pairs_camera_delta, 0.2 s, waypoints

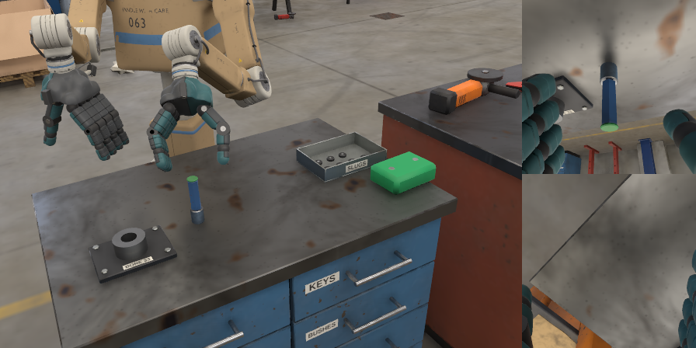R -447 -85 1206, 5 87 49, 95 10 -29, 156, tips 0 -96 181, 43 93 184, 14 93 184, -14 93 184, -43 93 184. L -158 -39 1107, 9 99 -8, 100 -9 4, 108, tips 0 71 181, 43 -63 184, 14 -63 184, -14 -63 184, -43 -63 184. Camera 1514, -6 -87 -49

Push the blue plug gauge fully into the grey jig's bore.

R: position x=+0 y=+0 z=+0 | L: position x=+0 y=+0 z=+0 rotation rx=-0.2 ry=+0.0 rz=+0.0 grip=-19 thumb thumb_x=+0 thumb_y=-10 thumb_z=+0 index index_x=+0 index_y=+11 index_z=+0 middle middle_x=+0 middle_y=+11 middle_z=+0 ring ring_x=+0 ring_y=+11 ring_z=+0 little little_x=+0 little_y=+11 little_z=+0
